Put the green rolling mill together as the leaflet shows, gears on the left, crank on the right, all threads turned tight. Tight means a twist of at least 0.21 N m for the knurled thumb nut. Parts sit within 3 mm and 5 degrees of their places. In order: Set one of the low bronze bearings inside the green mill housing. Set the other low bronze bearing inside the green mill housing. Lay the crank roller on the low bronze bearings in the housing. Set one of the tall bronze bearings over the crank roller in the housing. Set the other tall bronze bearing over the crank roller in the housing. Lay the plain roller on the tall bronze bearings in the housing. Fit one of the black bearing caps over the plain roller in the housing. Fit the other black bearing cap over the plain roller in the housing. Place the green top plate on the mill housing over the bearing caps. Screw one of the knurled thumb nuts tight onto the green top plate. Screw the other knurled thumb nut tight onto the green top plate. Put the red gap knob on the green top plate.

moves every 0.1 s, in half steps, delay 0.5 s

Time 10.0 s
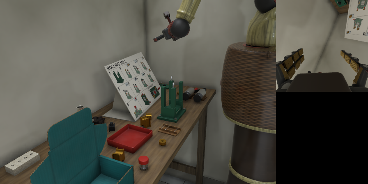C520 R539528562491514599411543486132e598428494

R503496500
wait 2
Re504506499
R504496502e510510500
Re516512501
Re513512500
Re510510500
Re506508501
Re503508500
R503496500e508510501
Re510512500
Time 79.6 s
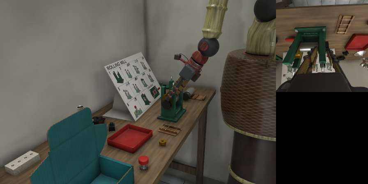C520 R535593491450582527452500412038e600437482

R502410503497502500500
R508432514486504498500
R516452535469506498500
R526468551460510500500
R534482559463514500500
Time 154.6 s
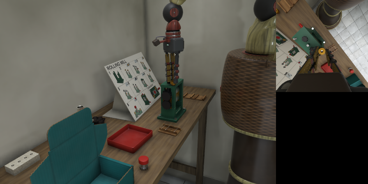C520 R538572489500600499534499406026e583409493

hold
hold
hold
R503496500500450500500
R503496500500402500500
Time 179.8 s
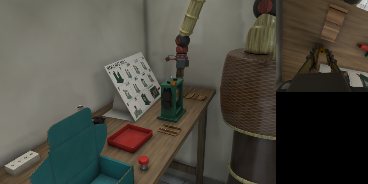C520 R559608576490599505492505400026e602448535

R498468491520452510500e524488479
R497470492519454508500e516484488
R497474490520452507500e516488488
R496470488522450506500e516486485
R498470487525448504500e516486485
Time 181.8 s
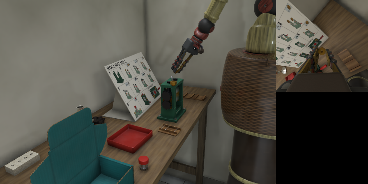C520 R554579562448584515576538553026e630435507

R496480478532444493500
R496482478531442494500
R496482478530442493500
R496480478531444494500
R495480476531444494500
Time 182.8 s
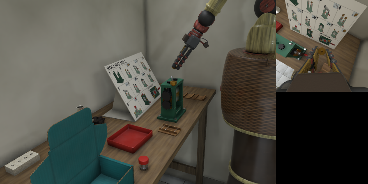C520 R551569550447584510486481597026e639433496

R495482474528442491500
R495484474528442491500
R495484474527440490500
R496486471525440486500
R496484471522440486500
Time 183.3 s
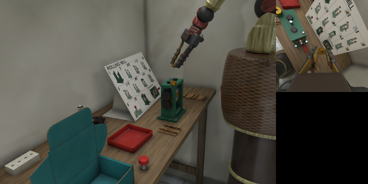C520 R549565543450586506438460567026e642433494

R494486469522440486500
R494488469520440487500
R495488466518440484500
R496488465517440482500
R494490465516440481500
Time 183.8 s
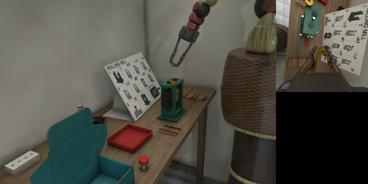C520 R547562536458591502410458513026e642429494

R494492462513440480500
R494494462510440477500
R494498462509442476500
R495508466508448477500
R497516472504458479500
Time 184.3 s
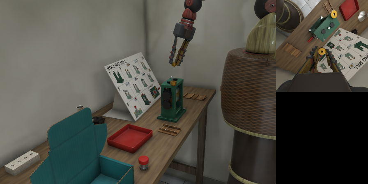C520 R545560527473596499414475456026e637426496

R500522483501472484500
R502522493501484492500
Re425450514
R506500501500498500500
hold
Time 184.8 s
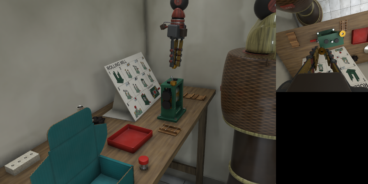C520 R542562517496600500443497418026e624426499

hold
hold
hold
hold
R504498502
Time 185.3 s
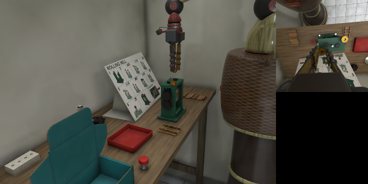C520 R543565516500600500449500414026e620427499

hold
hold
R500496503
R492498509
R484502515
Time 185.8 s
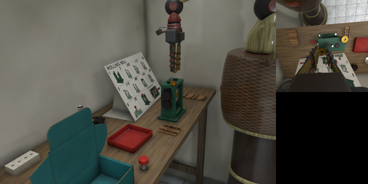C520 R542565516500600500449500414026e619427499

R485508514
R492512509
R499510506
R504508502
R506506501
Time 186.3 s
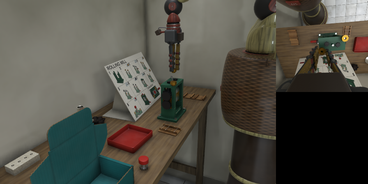C520 R540566518500600500449500414026e617428500

R503506500
R503506500
R503508500
hold
hold
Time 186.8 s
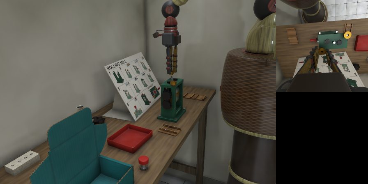C520 R539569519500600500449500414026e614430501

Re478488504
hold
hold
R501500502
R501502502501508502500
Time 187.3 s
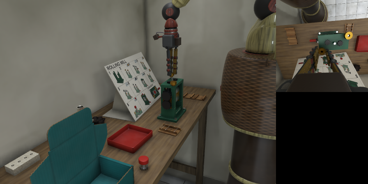C520 R539571519500600500449500414026e613431501

R501502502501548502500
R502498503503590500500
R500496503503612500500
R500496503502618499500
R500496503502618499500
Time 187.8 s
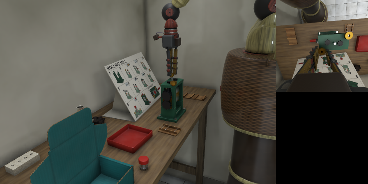C520 R539572519500600499447500415026e612430502

R500496503502618499500
R497496502502618499500
R497496502500618500500
R497494502501618502500e498502501
R497494502501620502500
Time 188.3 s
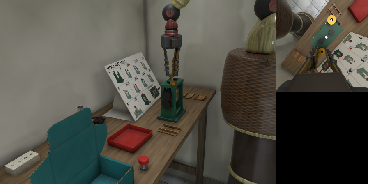C520 R539572519500600500400500494026e611429502

R497494502501620502500
R495494504501618502500
R495494504501618502500
R495494504502618503500
R495494504504618502500
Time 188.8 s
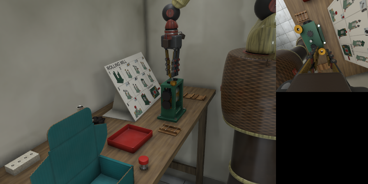C520 R540572519501600500447501585026e610429502

R495494504503618500500
R496494505501618502500
R496494505502618503500
R496494505504618502500
R496494505503618500500
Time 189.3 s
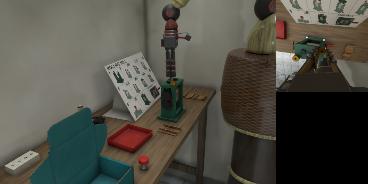C520 R540572518501600500550500587026e609428502

R496494505503618500500
R496494505503618500500
R496494505503618500500
R498494507503618500500
R498494507503618500500
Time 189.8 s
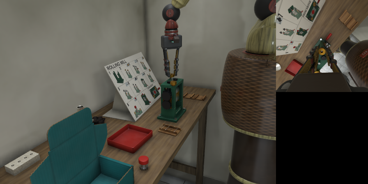C520 R540572518500600499600500498026e608427503

R498494507503614500513
R498494507503584500500
R498494507503550500500
R499494506503524500500
hold
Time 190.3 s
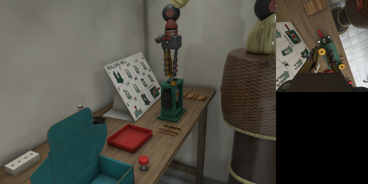C520 R539572518500600499545499411026e607426503

hold
hold
hold
hold
hold
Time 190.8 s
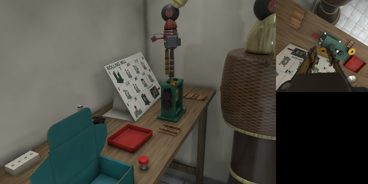C520 R539572520500600500503500400039e607426503

R503496500
hold
R504494499
hold
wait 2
R503498500498452501500
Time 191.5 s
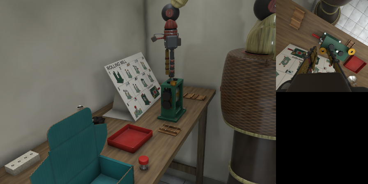C520 R539572519500600500503500400039e607425503

R503498500498402501500
R504498502498382501500
R504496502500380500500
R503496500500380500500e496502501
R503496500498380501500
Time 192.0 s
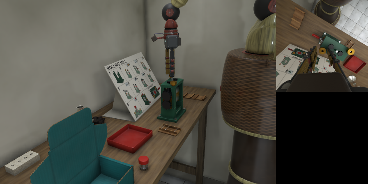C520 R539572519500600500507500400039e607425503

R503496500498380501500
R503496500498380501500
R503498500500380500500
R503498500500380500500
R503496500500380500500
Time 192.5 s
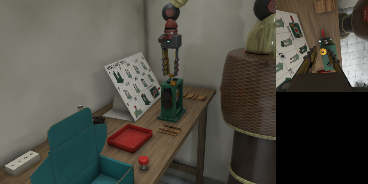C520 R539572519500600500591500459039e607425503

R504496502498382501500
R504498502498382501500
R503498500498380501500
R503496500500380500500
R503496500500380500500
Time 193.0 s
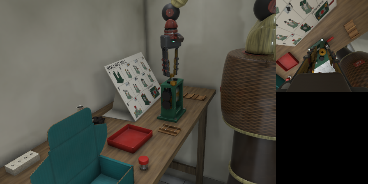C520 R539572519500600500577500563039e606424503

R503498500498380501500
R503498500498380501500
R504496502500380503500
R503496500501380502500
R503496500500380500500
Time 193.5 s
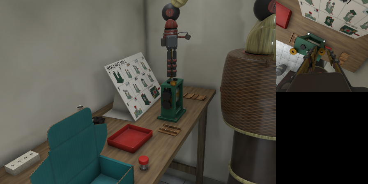C520 R539572519500600500479500598039e606424503

R503496500500380500500
R501498502498382501500
R503498500498382501476
R504498499498380501500
R504496499500388500500
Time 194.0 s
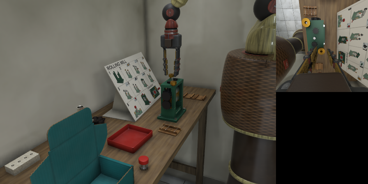C520 R539572519500600500403500525039e605423503

R504496502500428500500
R503496500500480500500
R503498500500544500500
R503496500500592500500
R502496503500614500500
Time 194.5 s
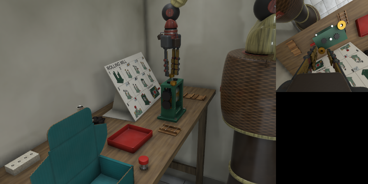C520 R539572519500600500434500425039e605423503

R501496502500618500500
R501496502502618499500
R500496500502618499500
R500496500502616499500
R498496501500616500500
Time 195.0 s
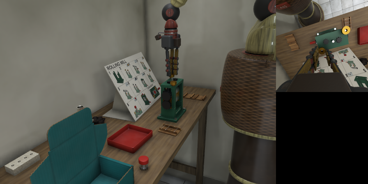C520 R539572519500600500418500442026e604422504

R498496501500618500500
R497496500500618500500
R496496501501616502500
R496496501501616502500
R495496504501618502500
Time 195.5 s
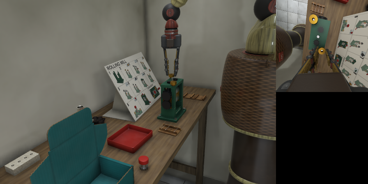C520 R540572519500600500410500545026e603422504

R495496504501618502500
R495496504502616503500
R495496504504616502500
R495496506504618502500
R495496506503618500500
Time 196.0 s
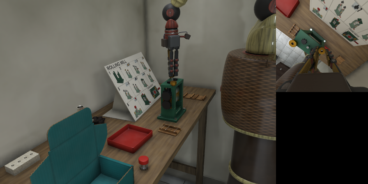C520 R540572519501600500497500600026e602421504

R498496507501616502500
R498494507504616502500
R498494507504618502500
R498494507503618500500
R499494508503616500500
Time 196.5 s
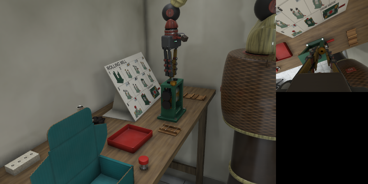C520 R540572518501600499587499550026e602421504

R500494507503616500500
R500494507504618499500
R500494507504612499513
R502494506503582500500
R502494506503550500500
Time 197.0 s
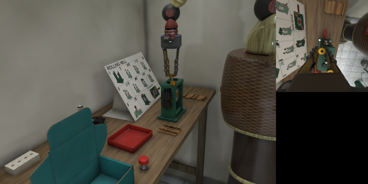C520 R539572518500600499585499447026e601420504

R501494504503522500500
hold
hold
R504498499500500500500
hold
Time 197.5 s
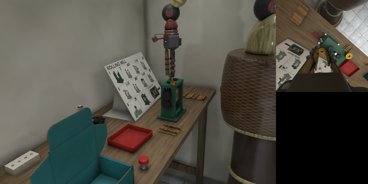C520 R539572519500600499511499401029e601420505

hold
hold
R503496500
R503496500500492500500
R503496500500452500500
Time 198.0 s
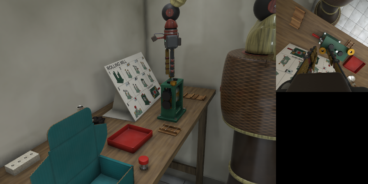C520 R539572519500600500505500400039e601420504

R503498500500408500500
R503498500498386501500
R503496500498380501500
R503496500498380501500
R503498500498380501500
R504498502500382500500
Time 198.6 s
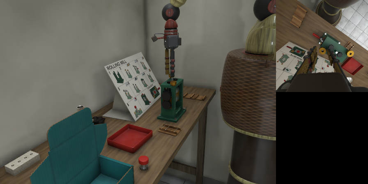C520 R539572519500600500528500404039e601420504

R504496502500382500500
R503496500498380501500
R503496500498380501500e500506500
R503496500498382501500
R503496500498382501500
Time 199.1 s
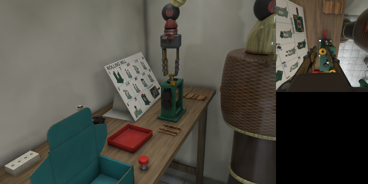C520 R539572519500600500598500481039e601420504

R501496502498380501500
R504498502500380500500
R503498500501382502500
R503498500498382501500
R503498500498380501500
